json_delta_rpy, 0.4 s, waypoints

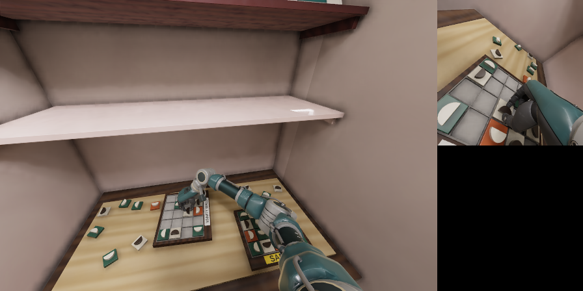R 603 -216 56, 0 0 -100, 52 85 0, 6, tips 15 30 124, 16 58 125, 7 45 63, -11 43 56, -22 42 51. Base. Camera 127 -59 693, 70 -52 -49, -60 -80 0

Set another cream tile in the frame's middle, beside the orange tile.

{"arm": {"position": {"x": 0.4, "y": -0.4, "z": 0.0}, "grip": 0.06, "thumb": {"thumb_x": -0.5, "thumb_y": -0.6, "thumb_z": 0.0}, "index": {"index_x": 0.0, "index_y": 0.1, "index_z": 0.0}, "middle": {"middle_x": -0.1, "middle_y": -1.1, "middle_z": 1.1}, "ring": {"ring_x": 0.7, "ring_y": -0.5, "ring_z": 0.3}, "little": {"little_x": 0.6, "little_y": -0.4, "little_z": 0.4}}, "base": {"forward": 0.0, "left": 0.7, "turn_left": 0.0}}
